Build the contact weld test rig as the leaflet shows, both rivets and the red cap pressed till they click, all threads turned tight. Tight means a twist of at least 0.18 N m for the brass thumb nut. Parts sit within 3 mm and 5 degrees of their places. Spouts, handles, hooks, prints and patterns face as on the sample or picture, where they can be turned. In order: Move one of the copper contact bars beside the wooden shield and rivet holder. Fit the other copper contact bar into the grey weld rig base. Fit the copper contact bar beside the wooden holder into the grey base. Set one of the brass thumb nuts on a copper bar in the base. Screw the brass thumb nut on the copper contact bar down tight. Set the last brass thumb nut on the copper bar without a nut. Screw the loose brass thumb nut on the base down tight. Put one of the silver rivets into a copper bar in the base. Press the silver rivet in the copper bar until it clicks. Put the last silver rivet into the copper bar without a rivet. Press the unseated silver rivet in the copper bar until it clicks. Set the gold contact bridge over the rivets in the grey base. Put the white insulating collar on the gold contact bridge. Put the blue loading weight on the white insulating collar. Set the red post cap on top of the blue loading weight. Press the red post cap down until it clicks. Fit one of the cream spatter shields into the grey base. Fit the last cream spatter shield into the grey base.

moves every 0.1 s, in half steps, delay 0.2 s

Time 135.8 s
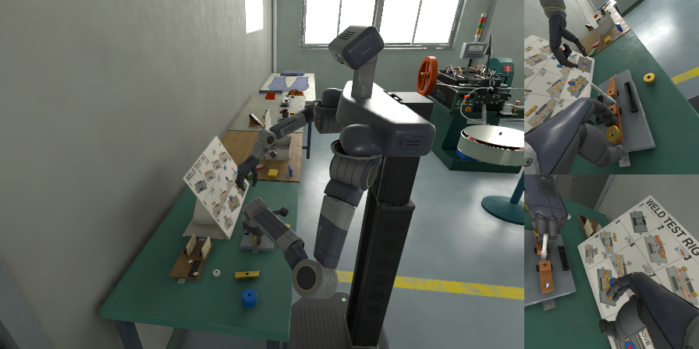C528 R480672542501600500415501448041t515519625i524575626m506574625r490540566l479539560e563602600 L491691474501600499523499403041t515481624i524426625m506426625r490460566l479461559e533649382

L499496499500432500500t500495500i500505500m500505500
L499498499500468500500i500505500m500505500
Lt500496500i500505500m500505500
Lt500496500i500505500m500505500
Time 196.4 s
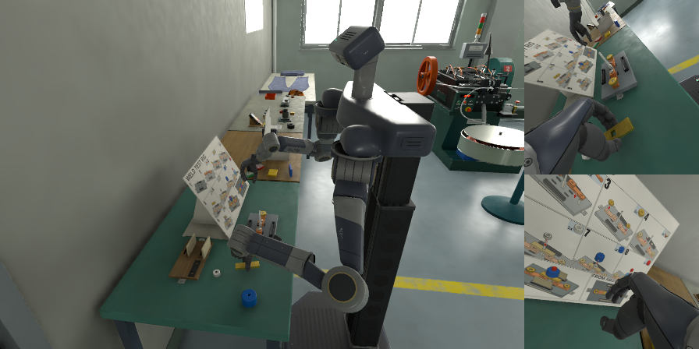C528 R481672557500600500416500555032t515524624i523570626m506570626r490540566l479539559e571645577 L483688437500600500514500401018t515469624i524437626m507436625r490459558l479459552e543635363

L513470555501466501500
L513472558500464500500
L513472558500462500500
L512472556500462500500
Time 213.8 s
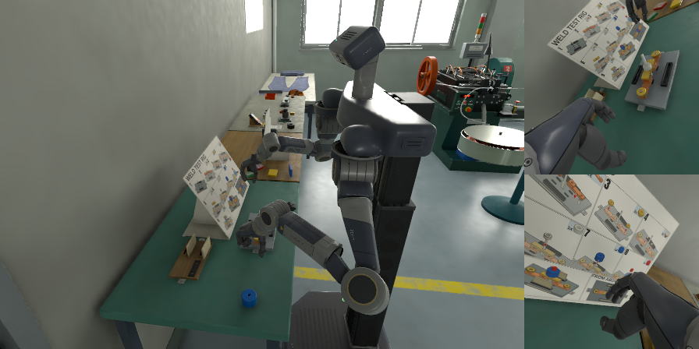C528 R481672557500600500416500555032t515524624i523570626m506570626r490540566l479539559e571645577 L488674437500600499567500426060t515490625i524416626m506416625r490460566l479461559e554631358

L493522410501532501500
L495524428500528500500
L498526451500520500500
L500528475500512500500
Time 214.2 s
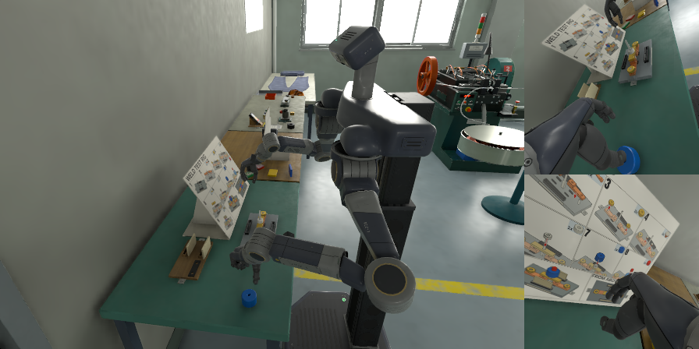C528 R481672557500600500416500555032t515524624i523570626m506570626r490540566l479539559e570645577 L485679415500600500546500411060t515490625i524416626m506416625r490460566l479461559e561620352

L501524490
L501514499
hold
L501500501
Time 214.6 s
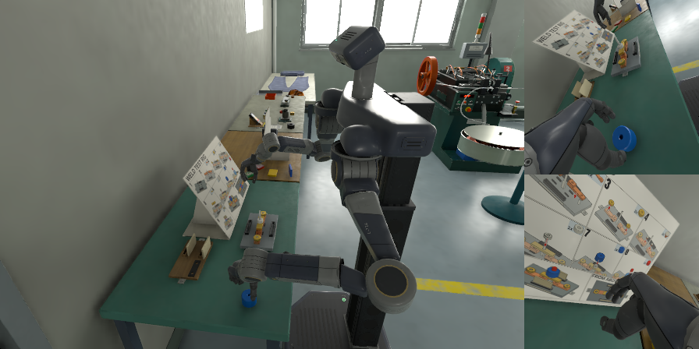C528 R481672557500600500416500555032t515524624i523570626m506570626r490540566l479539559e570645577 L485685408500600500537500407060t515490625i524416626m506416625r490460566l479461559e561622353

hold
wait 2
L503504500
L501512499
L501530499
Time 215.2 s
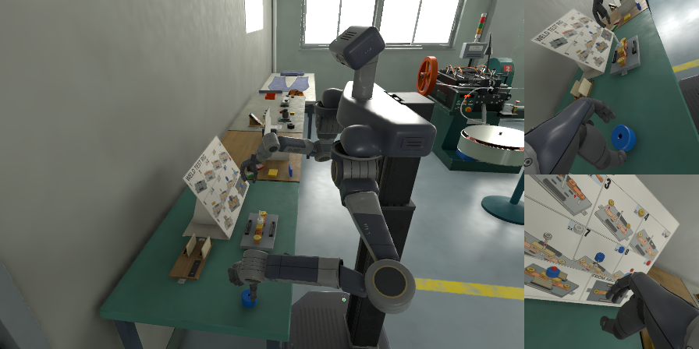C528 R481672557500600500416500555032t515524624i523570626m506570626r490540566l479539559e570645577 L485686408500600500537500407060t515490625i524416626m506416625r490460566l479461559e561623353

L501542501t500495500i500503500m500504500
L501532501t500494500i500504500m500505500e496510504
L501516499m500505500
Lt500496500i500505500m500505500
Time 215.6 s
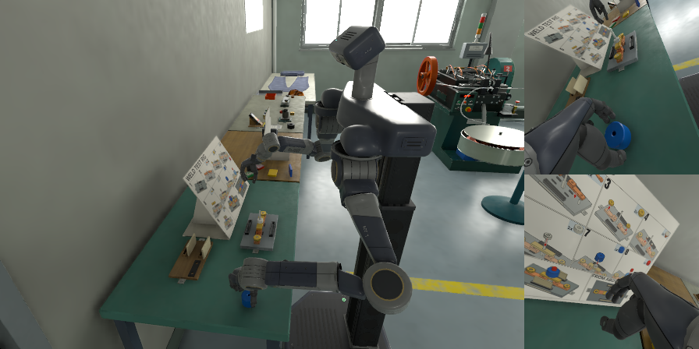C528 R481672557500600500416500555032t515524624i523570626m506570626r490540566l479539559e570645577 L485693408500600500537500407056t515488625i524417626m506418625r490460566l479461559e561626355

Lt500496500i500505500m500505500
L501498501t500496500i500506500m500505500
Lt500496500i500506500m500502500
Lt500501500i500506500m500500499
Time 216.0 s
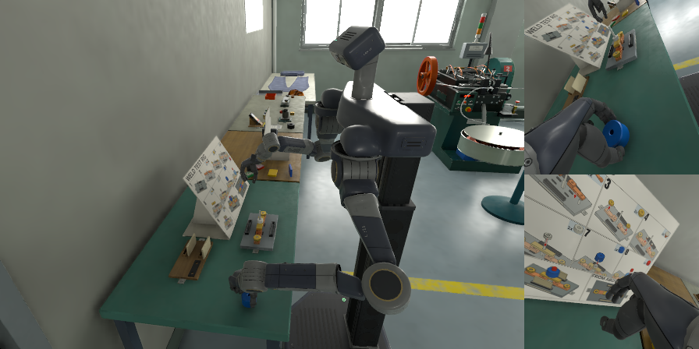C528 R481672557500600500416500555032t515524624i523570626m506570626r490540566l479539559e570645577 L485694408500600500537500407045t515483625i524423626m506424626r490460566l479461559e561626355

Lt501491499i499505499m500505499r500500499
Lt502481496i498509498m500510498r500500497l500500497
Lt503472493i498512497m499513497l501500497
Lr500500497
L503492500t502472493i499514497m500513496r500500497l501499498
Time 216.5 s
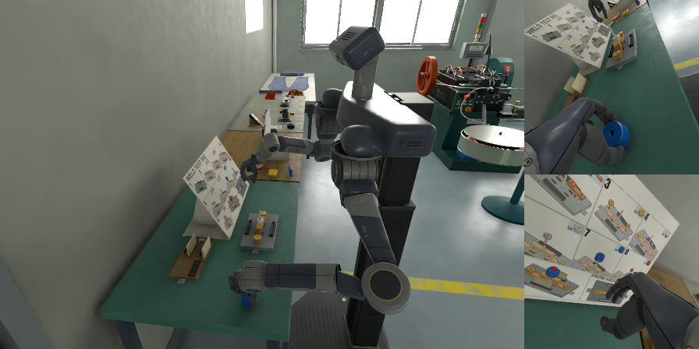C528 R481672557500600500416500555032t515524624i523570626m506570626r490540566l479539559e570645577 L484694408500600500537500407041t515482625i524426626m506426625r490460565l479461559e561626355

L501484501t502473493l501500498
L502472507r500500497l500500498
L503462514l500500498
L505456530r500499497l500500498
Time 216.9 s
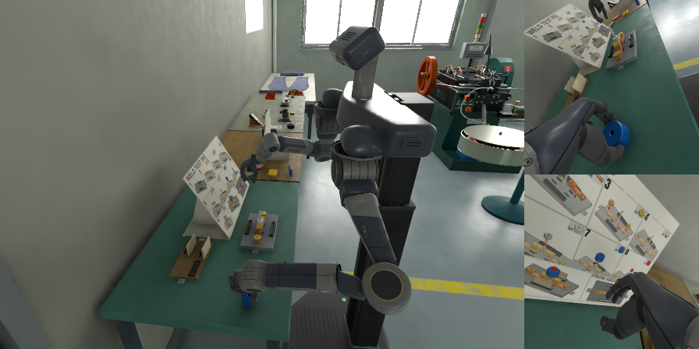C528 R481672557500600500416500555032t515524624i523570626m506570626r490540566l479539559e570645577 L485693407500600500537500407040t515481625i524426626m506426625r490460561l479460555e561625355

L506456548
L509460565r500499498l500499498e474488495
L509462576e462490496
L510462590e449496501
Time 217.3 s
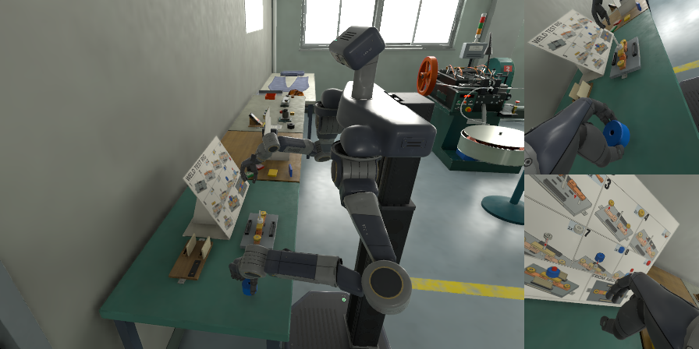C528 R481672557500600500416500555032t515524624i523570626m506570626r490540566l479539559e570645577 L485685414500600500537500407040t515481625i524426626m507426625r490459558l479460553e559623353

L511462597r499499499l500499499e439502508
L513462602e429508515
L513464604501500501500e420514525
L511464606e411518534
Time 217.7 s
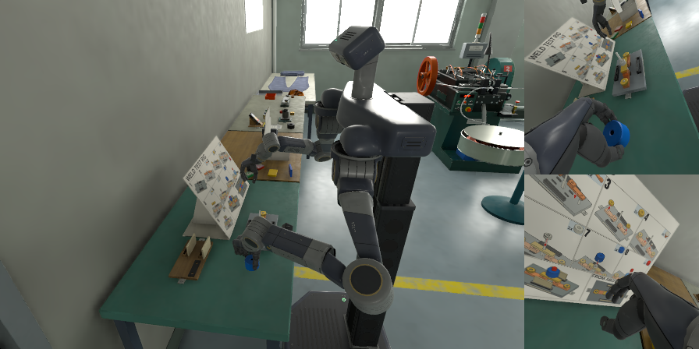C528 R481672557500600500416500555032t515524624i523570626m506570626r490540566l479539559e570645577 L487677433500600500537500407040t515481625i524426626m507426625r490459557l478459551e549622354

L513464604
L513464604
L513464604
L514466603
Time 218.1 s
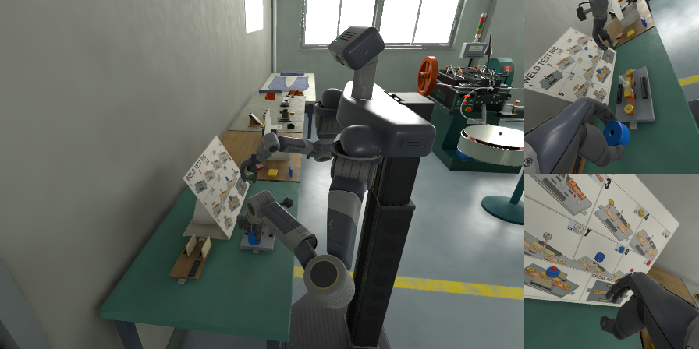C528 R481672557500600500416500555032t515524624i523570626m506570626r490540566l479539559e570645577 L489670456500600500536500407040t515481625i524426626m507426625r490458556l478458551e530625361

L514468600
L511474592e425496583
L509482579e440492576
L509494562e461498560
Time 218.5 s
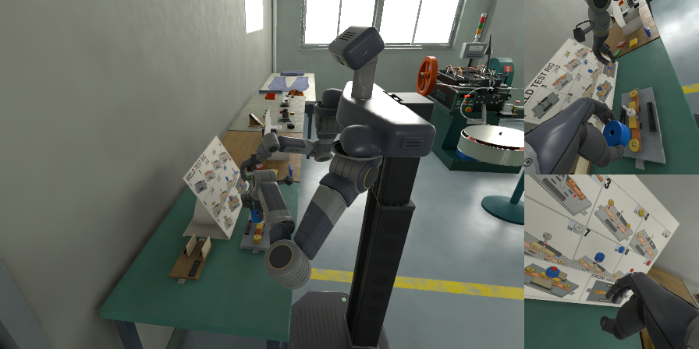C528 R481672557500600500416500555032t515524624i523570626m506570626r490540566l479539559e570645577 L491663478500600500537500407040t515481625i524426626m507426625r490458556l478458551e509629378

L509504545
L505510524
L502514507
L501510499
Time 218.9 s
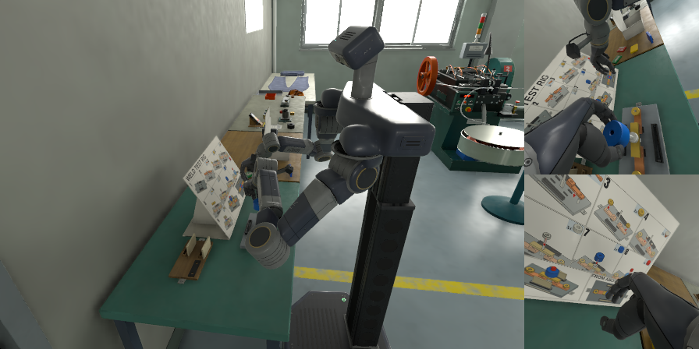C528 R481672558500600500416500555032t515524624i523570626m506570626r490540566l479539559e571645577 L493662493500600500537500407040t515481625i524426626m507426625r490458556l478458551e500628392

L503504497
hold
L501498499
hold
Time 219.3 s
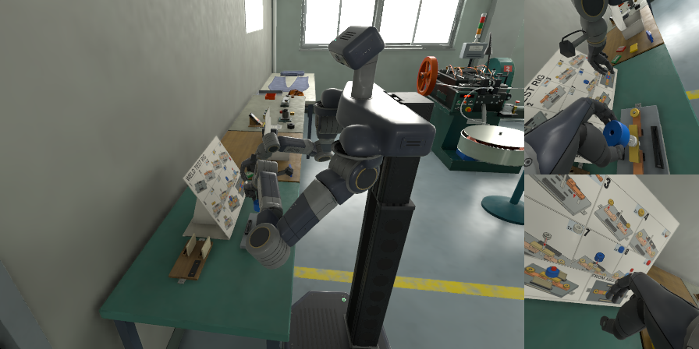C528 R481672557500600500416500555032t515524624i523570626m506570626r490540566l479539559e571645577 L493665494500600500537500407040t515481625i524426626m507426625r490458556l478458551e500630393

hold
L504498496
L506500494500500503500
L504502496
L503504497
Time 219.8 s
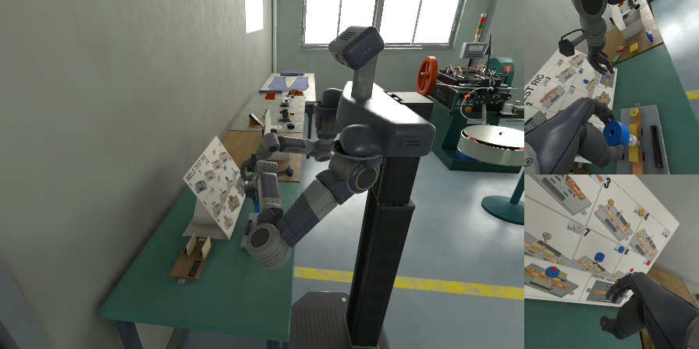C528 R481672557500600500416500555032t515524624i523570626m506570626r490540566l479539559e571645577 L493665494500600500537500407040t515481625i524426626m507426625r490458556l478458551e501630393

L501506499
L503510500
L503516497
L503524497
